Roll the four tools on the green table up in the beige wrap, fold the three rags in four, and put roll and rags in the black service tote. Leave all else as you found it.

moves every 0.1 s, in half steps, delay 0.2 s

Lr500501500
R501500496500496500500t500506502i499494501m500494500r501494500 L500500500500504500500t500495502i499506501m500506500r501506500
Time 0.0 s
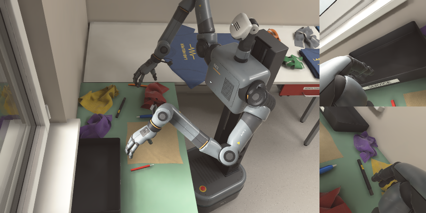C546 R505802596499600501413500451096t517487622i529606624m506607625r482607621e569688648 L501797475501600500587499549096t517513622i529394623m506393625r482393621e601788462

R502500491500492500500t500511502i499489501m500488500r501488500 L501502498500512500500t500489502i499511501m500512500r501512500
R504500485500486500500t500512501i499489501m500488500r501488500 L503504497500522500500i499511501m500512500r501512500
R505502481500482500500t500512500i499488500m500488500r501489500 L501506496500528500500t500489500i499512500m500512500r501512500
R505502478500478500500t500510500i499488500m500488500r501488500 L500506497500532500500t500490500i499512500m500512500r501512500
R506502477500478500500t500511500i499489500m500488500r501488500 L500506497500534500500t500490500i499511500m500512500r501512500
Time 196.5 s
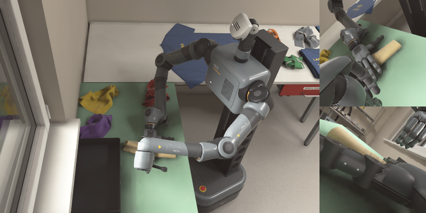C546 R516849500496591458492458410096t624501532i533643596m506653601r478645596e531788625 L513812454500600496490496401007t517465624i525442625m506442624r486441621e591765455

R500498500500500500500
R500486500
R500472500501500498500
R500454503
R499442507503502500500
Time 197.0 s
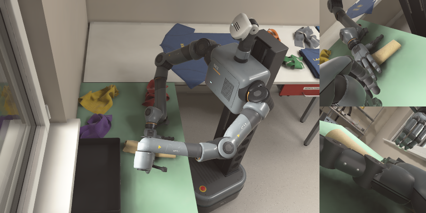C546 R516847500496591458492458409096t624501532i533643596m506653601r478645597e530788626 L513812454500600496490496401007t517465624i525442625m506442624r486441621e591765455

R500450510506502499500
R501474506
hold
hold
R501486506503502500500
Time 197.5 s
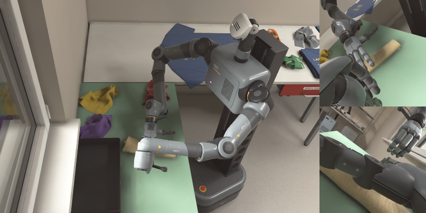C546 R516836501496592461491461408096t624501532i533643596m506653601r478645597e525779628 L513812454500600496490496401007t517465624i525442625m506442624r486441621e591765455

R500468513506502499500
R499452517508502499500
R499444520508504499500
R498440524511504499500
R500442528511504499500
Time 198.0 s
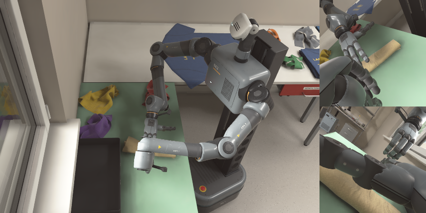C546 R516829504496594465489465407096t624501532i533643596m506653601r478644597e522772630 L513812454500600496490496401007t517465624i525442625m506442624r486441621e591765455

R498442534511506499500
R498448540513506497500
R497450542513506497500
R497450542513506497500
R497450542515506497500
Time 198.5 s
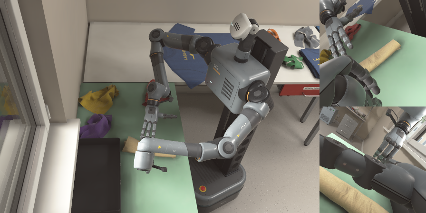C546 R515814514496597475484475405096t624501532i533643596m506653601r478644597e519755636 L513812454500600496490496401007t517465624i525442625m506442624r486441621e591765455

R497452542514506499500
R497462532510504498500
R498476519507502498500
R498488509
hold
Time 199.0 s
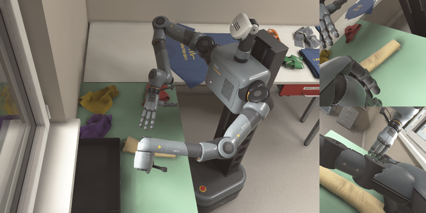C546 R514802524497599485478485404096t624501532i533643596m506653601r478644597e522738642 L513812454500600496490496401007t517465624i525442625m506442624r486441621e591765455

hold
hold
Rt499498504i500499502
Rt490489531i499491510m500494506r500498502
Rt470482558i498479519m500481515r501489510
Rt442483571i497471522m500466520r502482515
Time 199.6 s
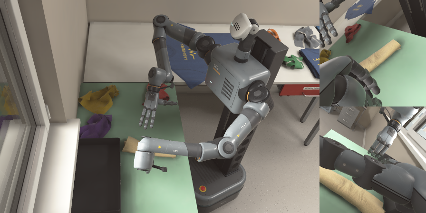C546 R514801525497599486478486403096t623500534i533642597m506653601r478644597e522736643 L513812454500600496490496401007t517465624i525442625m506442624r486441621e591765455

Rt416494559i497473517m500466516r503468520
Rt420504535m500476509
Ri499491504m500485503r502482508
Rt477505503
Rm500496500r500497501
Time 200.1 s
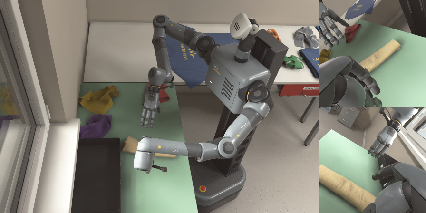C546 R514801525497599486478486403096t530484621i529608622m506613624r482612619e522736643 L513812454500600496490496401007t517465624i525442625m506442624r486441621e591765454

L501500498
R500500503 L503500497 B500500498
R499500504 L504500495 B500500496
R498500506500502500500 L505500497500498500500 B500500493
R498500509 L505500497 B500500491
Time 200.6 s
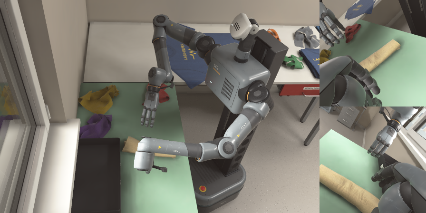C546 R514801525497599486478486403096t517487622i529606623m506607624r482607621e522736643 L513812454500600496489496401007t517465624i525442625m506442624r486441621e591765454

R498498509500502500500 L508500494500498500500 B500500489
R499500507500502500500 L512498489500498500500 B500500488
R499500507500502500500 L515500484500496500500 B500500486
R499500507 L518500481500494500500 B500500484
R498500506500502500500 L521500478500494500500 B500500483
